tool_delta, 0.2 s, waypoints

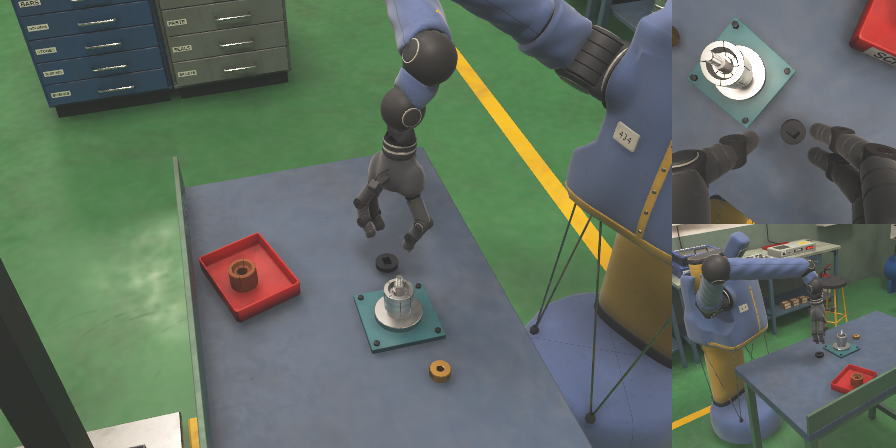R 65 914 1016, -7 99 -9, -77 0 64, 56, tips 0 -40 176, 15 39 178, -15 39 178. Base. Camera 1886, -3 66 75, 100 5 0

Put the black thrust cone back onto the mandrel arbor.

R487517542500487500499t500500500i500500500m500500500 B499501500
